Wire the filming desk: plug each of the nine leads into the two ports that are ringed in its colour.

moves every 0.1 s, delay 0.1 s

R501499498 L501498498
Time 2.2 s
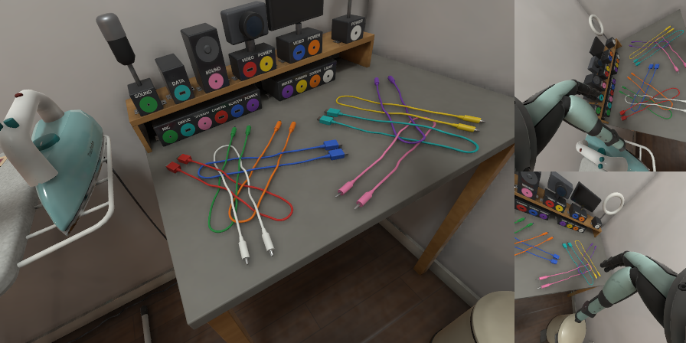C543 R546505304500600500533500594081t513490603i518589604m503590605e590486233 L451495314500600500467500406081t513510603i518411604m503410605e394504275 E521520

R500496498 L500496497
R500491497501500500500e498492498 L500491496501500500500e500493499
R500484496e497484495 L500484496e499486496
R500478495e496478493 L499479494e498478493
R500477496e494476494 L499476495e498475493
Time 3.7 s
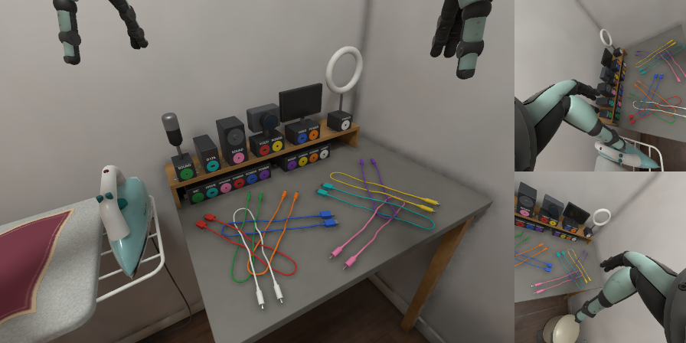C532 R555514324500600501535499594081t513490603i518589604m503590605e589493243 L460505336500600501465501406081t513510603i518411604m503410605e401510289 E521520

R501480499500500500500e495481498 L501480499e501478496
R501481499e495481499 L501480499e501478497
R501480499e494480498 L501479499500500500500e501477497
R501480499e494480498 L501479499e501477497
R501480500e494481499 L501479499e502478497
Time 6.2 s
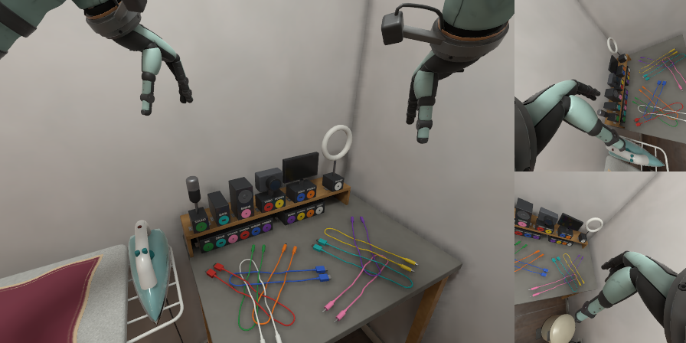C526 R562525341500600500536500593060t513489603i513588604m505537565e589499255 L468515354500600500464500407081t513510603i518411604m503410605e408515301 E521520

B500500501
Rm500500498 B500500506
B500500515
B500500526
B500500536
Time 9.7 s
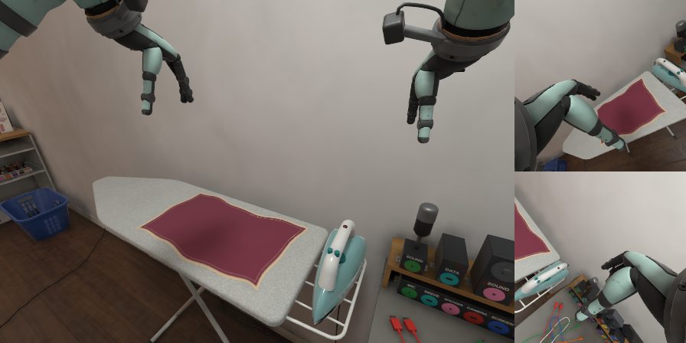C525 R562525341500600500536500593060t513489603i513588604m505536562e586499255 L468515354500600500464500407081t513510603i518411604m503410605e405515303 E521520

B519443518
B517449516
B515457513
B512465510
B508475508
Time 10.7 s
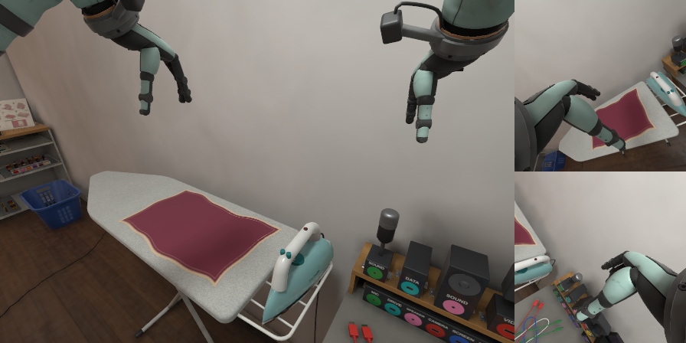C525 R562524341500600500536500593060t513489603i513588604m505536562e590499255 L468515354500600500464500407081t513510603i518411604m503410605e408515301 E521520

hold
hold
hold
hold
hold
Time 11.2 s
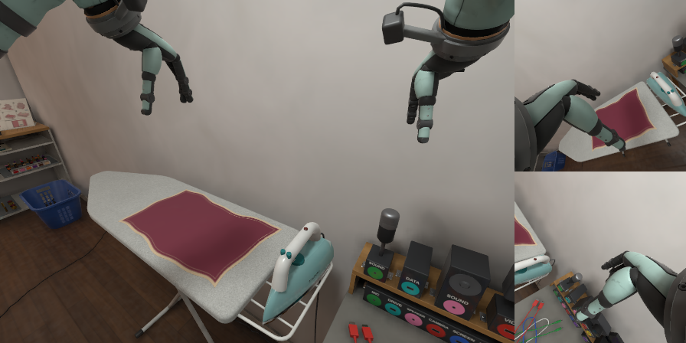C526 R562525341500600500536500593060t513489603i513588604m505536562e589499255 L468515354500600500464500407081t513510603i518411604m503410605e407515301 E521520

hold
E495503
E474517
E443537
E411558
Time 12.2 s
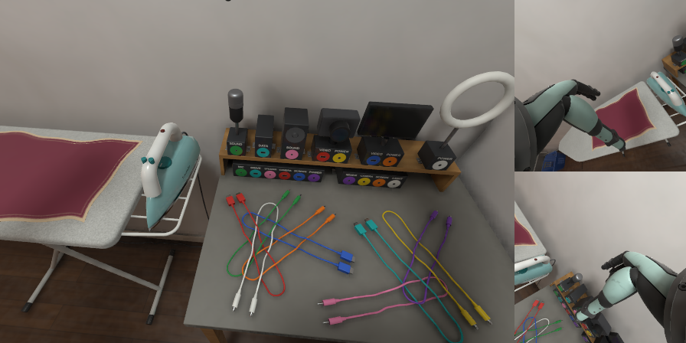C551 R480516358500600500471500596060t513489603i513588604m505536562e554490307 L398506310500600500529500404081t513510603i518411604m503410605e383506232 E483545

hold
hold
hold
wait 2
R502499498i500499500 Lm500501500
R502499493t500506501i500494501 L504501499500504502500t500494501i500506501m500506500
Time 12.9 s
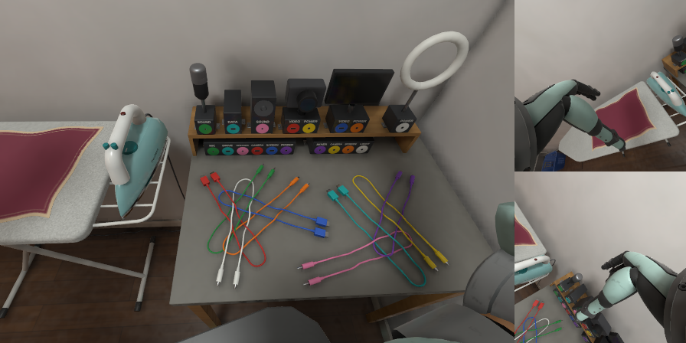C552 R476516357500600500468500595060t513489603i513587604m505536562e552490309 L395506307500600500532500405081t513510603i518411604m503410605e383506228 E481546

R503498486t500509499i500489494 L507504499500508503500t500489501i500511501m500512500
R503498476t500512495i500490491 L511509498499514505500t500488501i500513501m500512500
R503498470t500513488i500493488 L515513497499520508500t500488500i500511500m500512500
R503498473t500511488i500493490 L517515497500523509500t500489500i500511500m500512500
R503499481t501511491i501490494 L517517497500524509500t500488500i500510500m500512500
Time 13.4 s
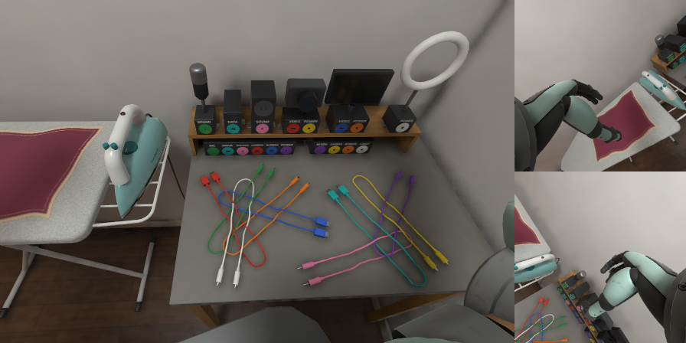C552 R477516346500600500468500595034t513507595i513571595m505536562e556487306 L401512306488599501503502400053t513494605i518428606m504428605e381509226 E481546

R502499490t501511496i501490497 L517518498500525510500t500488500i500511500m500512500
Rt501510499i501491499 L517517498501526510500t500489500i500512500m500512500
Rt501510500 L517517498502526509500t500490500i500506500m500505500
Ri500495500 L517517497503525509500t500497500i500506500m500505500
Rt499499499i500498499 L517517496505525508500t500496500
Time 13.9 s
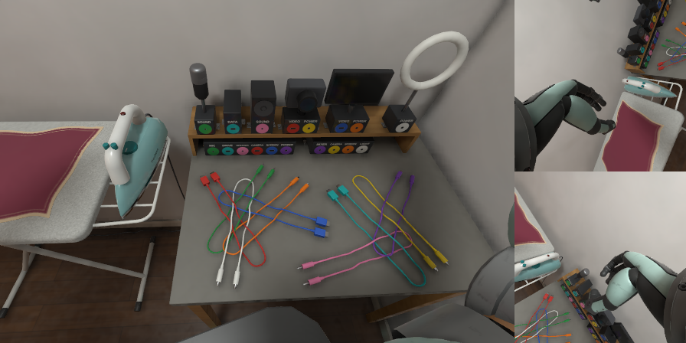C552 R477516343500600500468500595014t514521591i514559592m505536562e557486306 L408522306474596512460501408026t513480605i518441606m504441605e378515223 E481546

Rt500504497i502489496m500500498 L517517495506525508500t501492498i500508498m500504499
Rt500499500i500498500m500501500 L516517495506525508500t500498500i500501500m500501500
Rt501502500m500500501 L516518496506525507500i500499500
Rt500505499i500497499m500500499 L516518497507526506500
Rt500501501i500502501m500500501 L515518497508526505500
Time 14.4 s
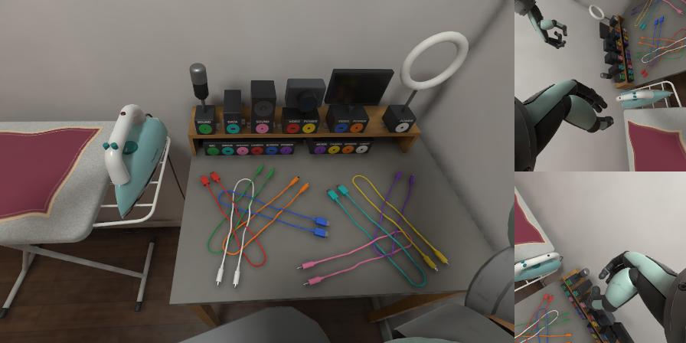C552 R477516343500600500468500595008t515524590i515553591m505537562e557487306 L417533305473588539419501441019t513477605i518445605m504444605e376521217 E481546

Rt500499501 L515518496508525505500
Rm500500501 L515518496509525505500
L514517496509526503500
L514517496509525502500
L513517497509524502500e499505498
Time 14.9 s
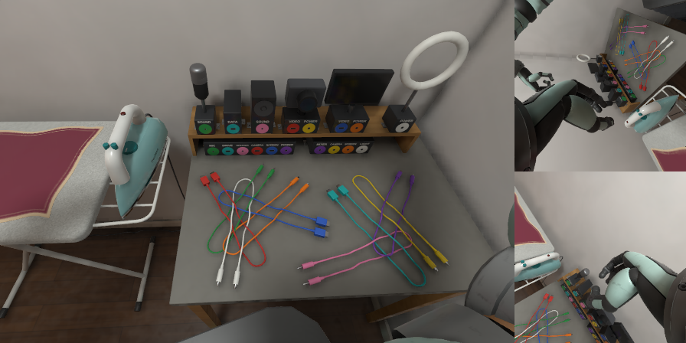C552 R477516343500600500468500595010t515523591i515556592m505537563e557487306 L425543304492578562401501485020t513477605i518445605m504444605e375525212 E481546

L512516498509522501500
L510511498507517501500
L507506498504511501500
L504502499502506500500
L502500499501502500500
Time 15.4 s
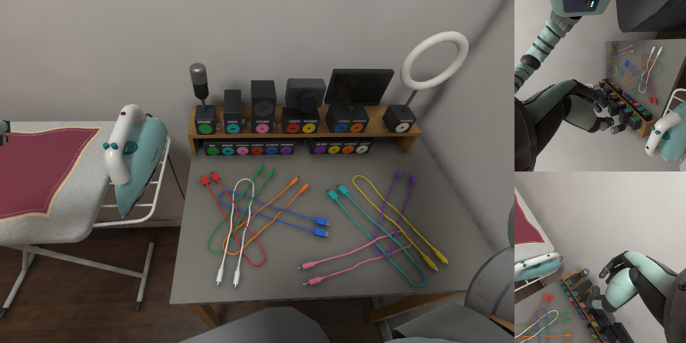C552 R477516343500600500468500595010t515523591i515556592m505537563e557486306 L429549303509571570401501513020t513477605i518445605m504444605e374527212 E481546

hold
hold
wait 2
R502498499 L502498499
R503497499 L503497499
hold
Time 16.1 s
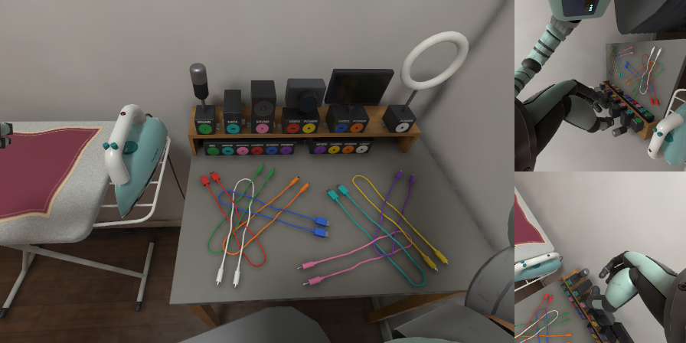C552 R477515343500600500468500595010t515523591i515556592m505537563e557486306 L430549303509570570401500513020t513477605i518445605m504444605e374527212 E481546

hold
R502499499
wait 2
R501502498498500501500
R500508496494499503500
R499514494489499505500e505508508
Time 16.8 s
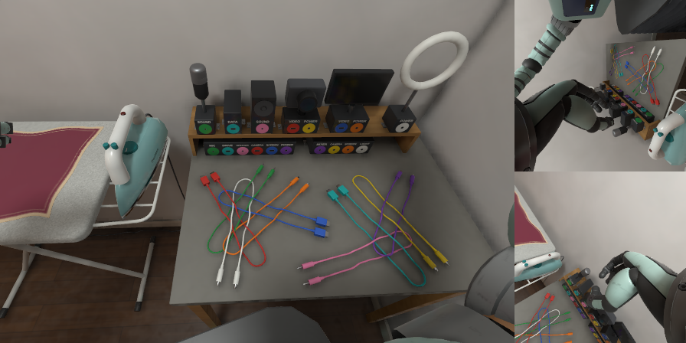C552 R477518342497600494467505594010t515523591i515556592m505537563e558488307 L430549303509570570401500513020t513477605i518445605m504444605e374527212 E481546

R499519492485499508500e507509509
R498523489480500510500e510514513
R497525484475501512500e511519516
R496525481471502515500e515521516
R496522479467504517500e518525517
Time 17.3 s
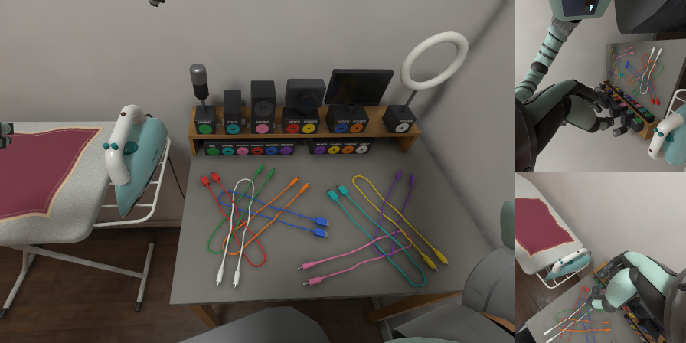C552 R474530334478588457464534587010t515523591i515556592m505537563e564495314 L430549303509570570401500513020t513477605i518445605m504444605e374527212 E481546

R497516478462507519500e520528517
R498510480458511520500e523531516
R500503485454515520500e525533514
R502496493450519520500e528534511
R506493504447523519500e531536508
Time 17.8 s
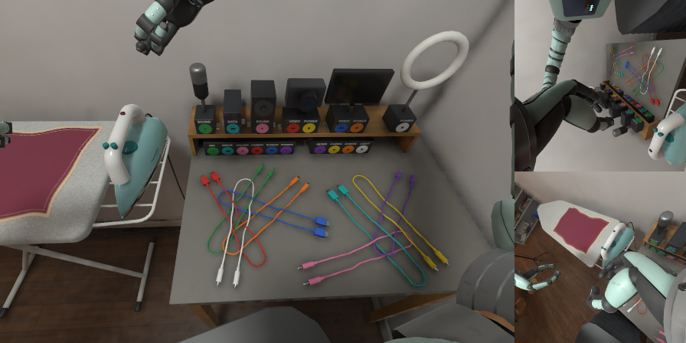C552 R471533324441519422460577549010t515523591i515556592m505537563e577511321 L430549303509570570401500513020t513477605i518445605m504444605e374527212 E481546

R510492517444526516500e530536505
R516496530442529513500e530535501
R522504541440531511500e533534496
R528515549439532508500e533531492
R535530551439532505500e532527489
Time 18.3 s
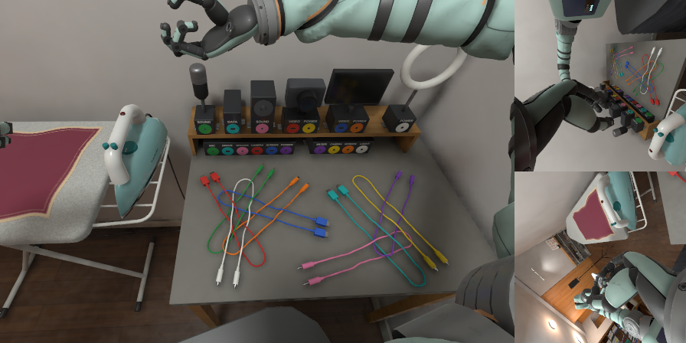C552 R479532345417445491448583480010t515523591i515556592m505537563e594529320 L430549303509570570401500513020t513477605i518445605m504444605e374527212 E481546

R541544547439531503500
R545556539439530500500
R547565528440529498500
R548570514443527497500
R548571500446525496500
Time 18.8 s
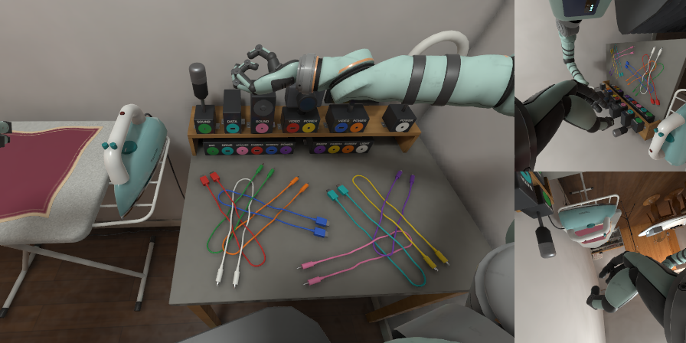C552 R504565366440492580423535446010t515523591i515556592m505537563e610540310 L430548303509570570401500513020t513477605i518445605m504444605e374527212 E481546

R546568487449522495500
R542562476452520495500e515498483 Le500500502
R537553468456518495500e514502484
R531544464461515495500e511501487
R526534464467512495500e508500489
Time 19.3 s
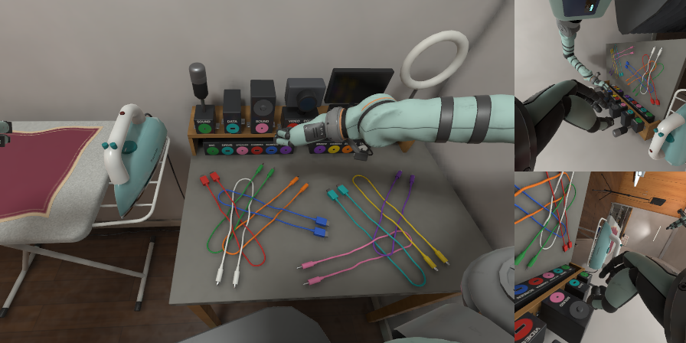C552 R529603351475571566406498465010t515523591i515556592m505537563e619541300 L430549303509570570401500513020t513477605i518445605m504444605e373527212 E481546

R521526467472510496500e506500491
R515518472478508497500
R510511479484505498500
R506506487490503499500
R503502493495501499500
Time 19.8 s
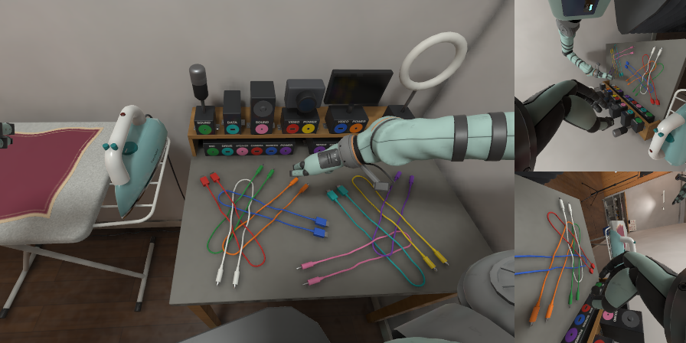C552 R536612339484589542403493478010t515523591i515556592m505537563e621540296 L429549303509570570401500513020t513477605i518445605m504444605e373527212 E481546

hold
R500498499500500500500
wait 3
R499498500
hold
R499498499
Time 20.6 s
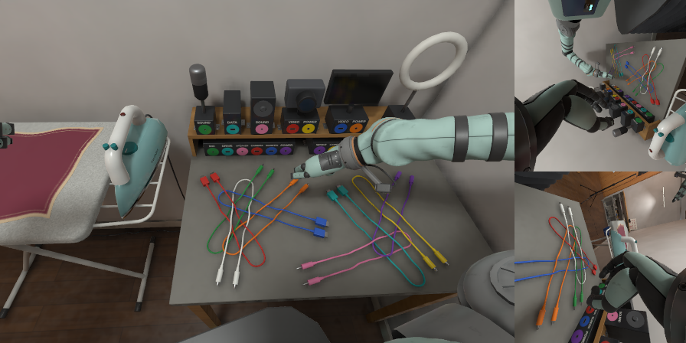C552 R536612339484590541403493478010t515523591i515556592m505537563e621540296 L430549303509570570401500513020t513477605i518445605m504444605e373527212 E481546

hold
hold
R499499500500501500500
R496502503500504500500
R492506507500508500500
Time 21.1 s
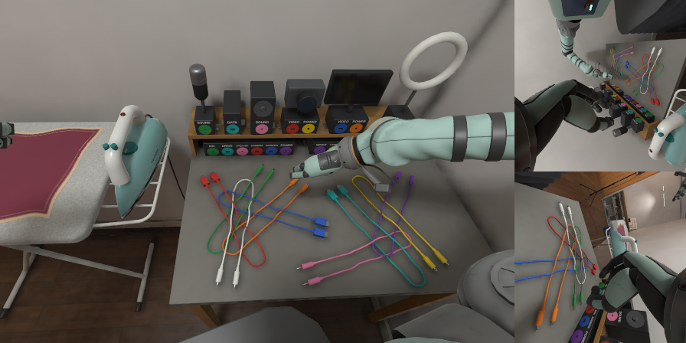C552 R535612340485590542402493480010t515523591i515556592m505537563e621541298 L430549303509570570401500513020t513477605i518445605m504444605e373527212 E481546

R486513514500514500500e492528513
R480518521500520500500e488545516
R476520526501524500500e482557516
R474521529501527500500
R474522529501528500500
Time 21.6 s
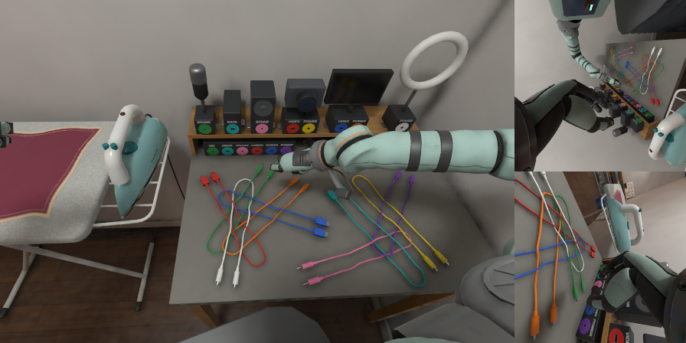C552 R524623351502590543402493517010t515523591i515556592m505537563e612564306 L430549303509570570401500513020t513477605i518445605m504444605e373527212 E481546

R474522528501528500500
R473522528501527500500
R474523527501525500500
R479523522501521500500
R485522516501516499500
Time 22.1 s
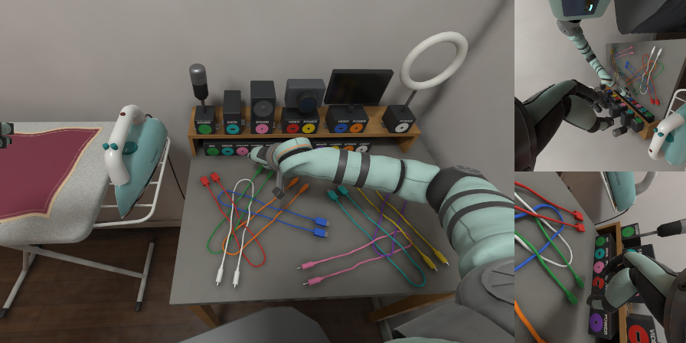C552 R511636366521590538420493560010t515523591i515556592m505537563e590589311 L430549303509571570401500513020t513477605i518445605m504444605e374527212 E481546

R491518508501510499500
R497512502
R501506500
hold
hold
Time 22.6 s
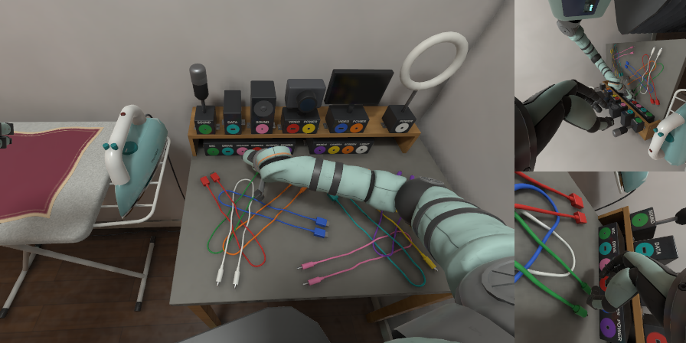C552 R509642369525590537426493567010t515523591i515556592m505537563e583594310 L430549303509570570401500513020t513477605i518445605m504444605e374527212 E481546

hold
R500504499
R501510499500501500500
R501515499
R501517499
R501514499
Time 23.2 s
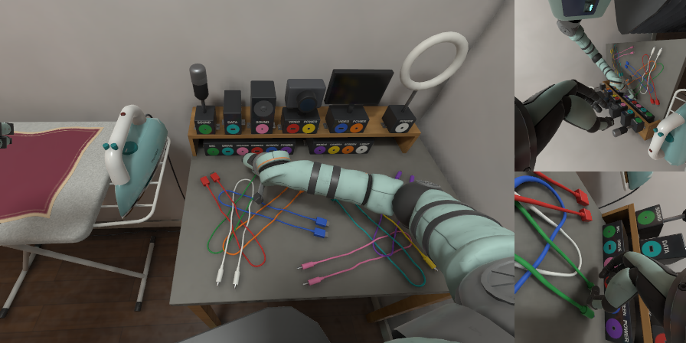C552 R509648369525590536427493568010t515523591i515556592m505537563e582596309 L430549303509570570401500513020t513477605i518445605m504444605e374527212 E481546

R501509499
hold
R501502499
hold
hold
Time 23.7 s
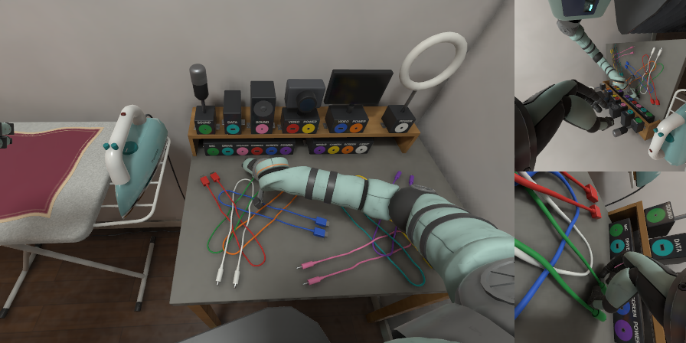C551 R509651369525590537427493568010t513524590i515556592m505537563e581597309 L430549303509570570401500513020t513477605i518445605m504444605e374527212 E481546

Rt502499501i500499500
Rt502502501i500497500
Rt501504501i500495500
hold
Ri501495500
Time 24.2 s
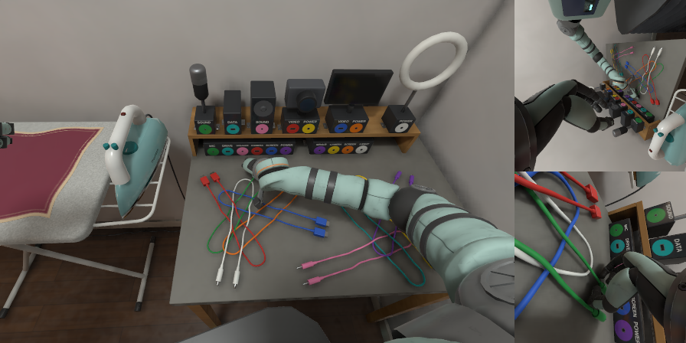C552 R509651369525590537427493567006t513527590i515553592m505537562e581597308 L430549303509570570401500513020t513477605i518445605m504444605e374527212 E481546

Ri501495500
Ri501495500
Rt501502500i500495500
Rt501502500i500495500
Rt501503500
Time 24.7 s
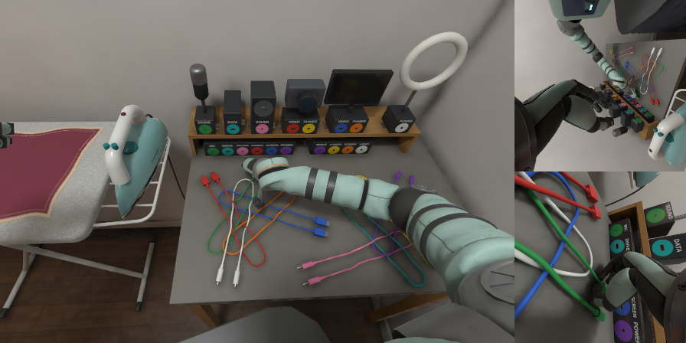C552 R509651369525590537427493567000t513529590i516547591m505536562e581597308 L430549303509570570401500513020t513477605i518445605m504444605e374527212 E481546

Rt501503501i500496501
Rt501499500i500500501
Rt501502499i500497499m500500499
Rt501505497i501494497m500500497
hold
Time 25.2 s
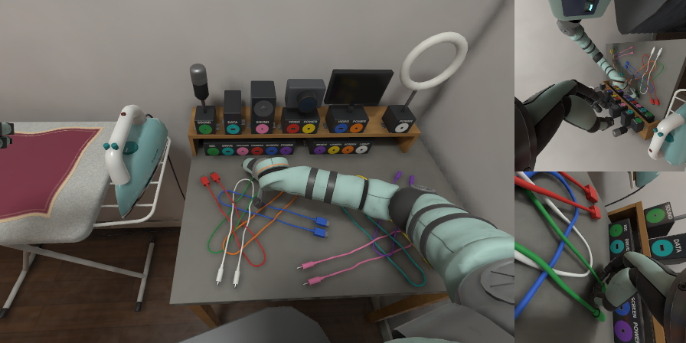C552 R509651369525590537427493568000t514530590i516546591m505536562e582597308 L430549303509570570401500513020t513477605i518445605m504444605e374527212 E481546

Rm500500497
R502498499t501504499m500500497
R501494499
R500487499500499500500m500500497e503493506
R499481499500497500500t501503499i501497499
